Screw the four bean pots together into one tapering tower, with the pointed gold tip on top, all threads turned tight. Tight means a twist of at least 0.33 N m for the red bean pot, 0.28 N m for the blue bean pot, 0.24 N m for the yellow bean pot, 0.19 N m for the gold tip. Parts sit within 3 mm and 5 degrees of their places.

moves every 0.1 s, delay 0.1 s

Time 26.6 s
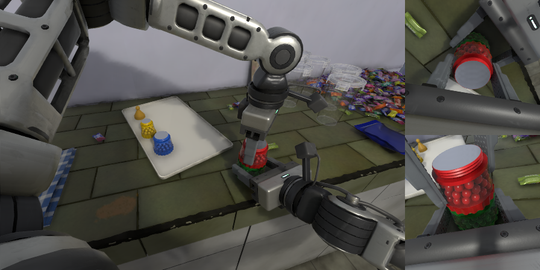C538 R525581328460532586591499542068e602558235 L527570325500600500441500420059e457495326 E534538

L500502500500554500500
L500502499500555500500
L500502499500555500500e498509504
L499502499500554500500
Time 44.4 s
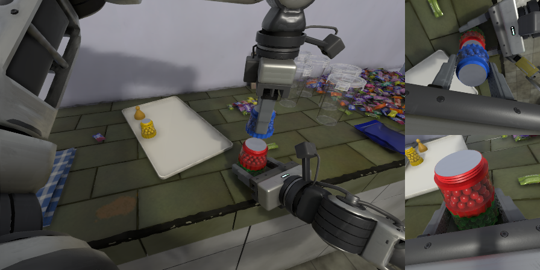C538 R525581328460533586591500542068e602558235 L527550325500600500478500403050e454491324 E534538

hold
hold
L500506500
L500513500500500501500
L500517500
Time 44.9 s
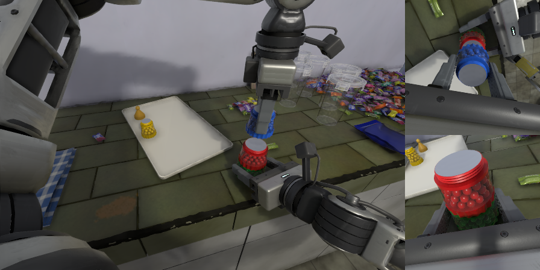C538 R525581328460533586591500542068e602558235 L527550325501600500477500403050e454492324 E534538

L501517499
L500515500
L500512500
L500507500
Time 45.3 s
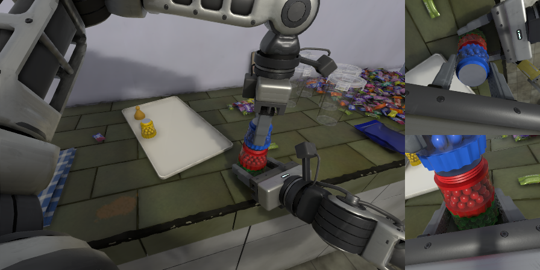C538 R525581328460533586591500543068e602558235 L527558325500600500478500403050e455494326 E534538

L500504500
L500502500
hold
hold
L500502500500515500500
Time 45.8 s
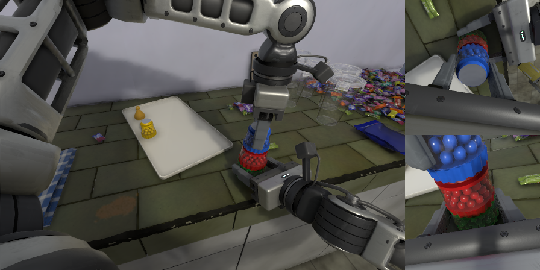C538 R525581328460533586591500542068e602558235 L527560325500600500478500403050e455495326 E534538

L500502500500532500500
L500502500500543500500e499507504
L500502499500550500500
L500502499500554500500
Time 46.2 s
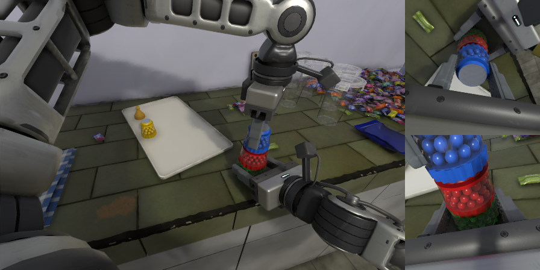C538 R525581328460533586591500542068e602558235 L527560325500600500442500419050e455497328 E534538

L500502499499555500500e499510504
L500502499499554500500
L500502499500554500500
L499502499500555500500e500509504
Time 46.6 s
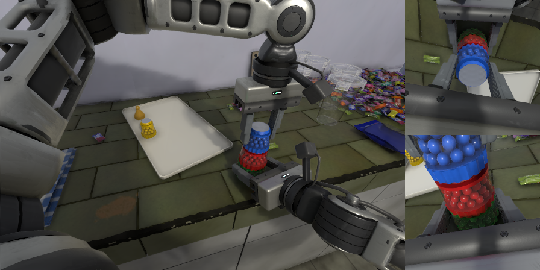C538 R525581328460533586591500542068e602558235 L527560325500600500401500484050e455501329 E534538

L499502500499555501500
L499501500499554501500
L499501500500554501500e500506502
L499501499500555500500
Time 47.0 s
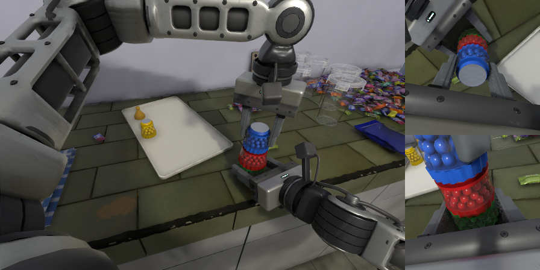C538 R525581328460533586590500543068e602558235 L527560325500600500420500560050e455505331 E534538

L499501499500554501500
L499501500500553501500
L499501500500554501500e501506502
L499501500500554501500
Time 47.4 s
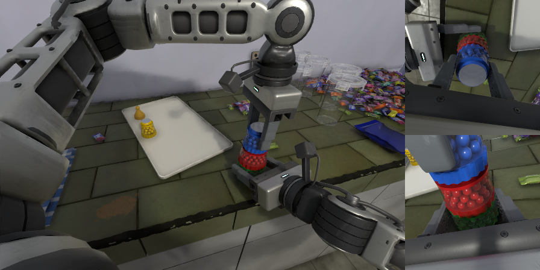C538 R525581328460532586590499543068e602558235 L527560325500600500488500599050e455509332 E534538

L499501500500553501500
L499501501500553501500e501507502
L499501501500554500500
L499501501500554500500e501504501
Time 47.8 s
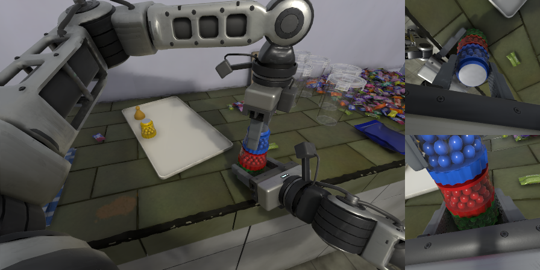C538 R525581328460533586590500543068e602558235 L527560325500600500563500577050e455512333 E534538

L500501501500554501500
L500501500500554501500
L500500500500553500500e501505501
L499500500500553500500
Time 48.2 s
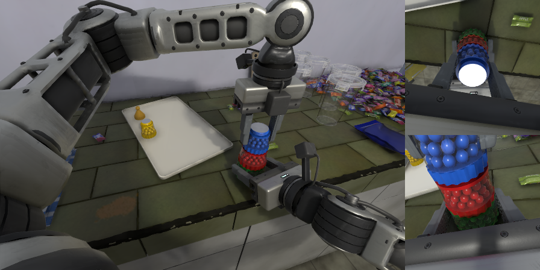C538 R525581329460533586591500543068e602558235 L527560325500600500600500508050e456514334 E534538

L500500500500554500500
L500500500500554500500e501505501
L500500500500552500500
L500500500500546500500
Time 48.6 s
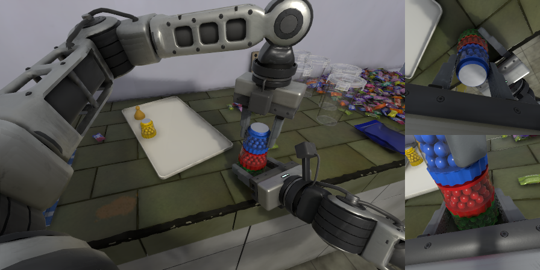C538 R525581328460533586591500542068e602558235 L527560325500600500575500434050e456516334 E534538

L500500500500538500511e501501500
L500500500500522500500
L500500500500508500500
hold
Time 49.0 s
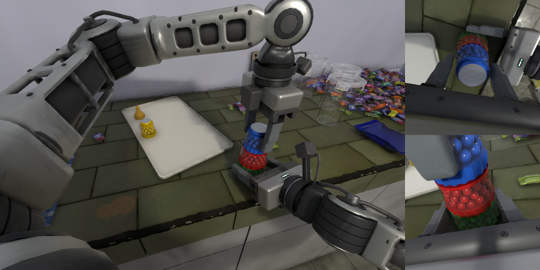C538 R525581328460532586591500542068e602558235 L527560325500600500530500405061e456517334 E534538

L500500500500497500500
L500500500500484500500
L500500500500470500500
L500500500500458500500
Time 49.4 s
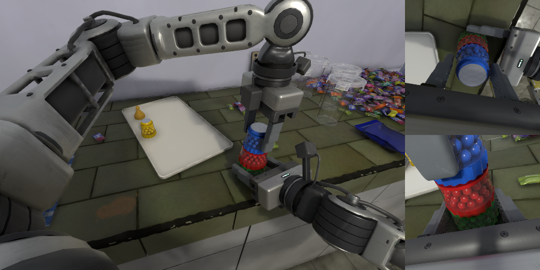C538 R525581328460533586591500542068e602558235 L527560325500600500538500408061e456517334 E534538

L500500500500451500500e499494499
L500500500500448500500
L500500500500447500500
L500500500500447500500e500492498
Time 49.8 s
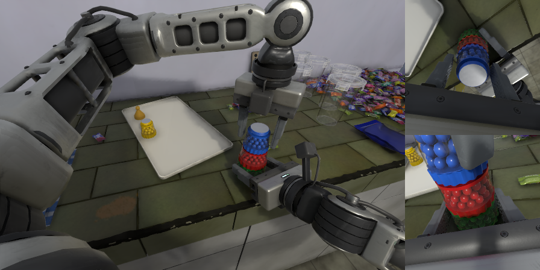C538 R525581328460533586591500542068e602558235 L527560325500600500588500453061e456516334 E534538

L500500500500447500500
L500500500500447500500
L500500500500447500500
L500500500500447500500e500492498
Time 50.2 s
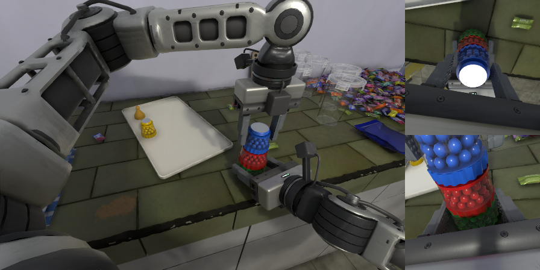C538 R525581328460533586591500542068e602558235 L527560325500600500595500530061e455513333 E534538

L500500500500447500495
L500499500500446500500
L500500500500448500500
L500500500500454500500e500493498
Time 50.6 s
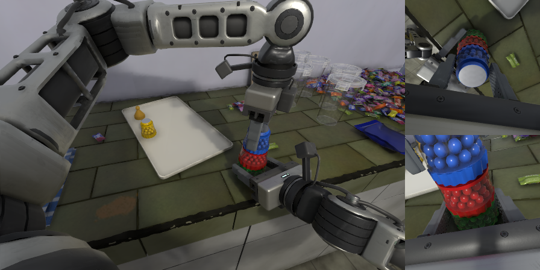C538 R525581328460533586591500542068e602558235 L527560325500600500545500589056e455511333 E534538

L500500500500463500500
L500500500500478500500
hold
hold
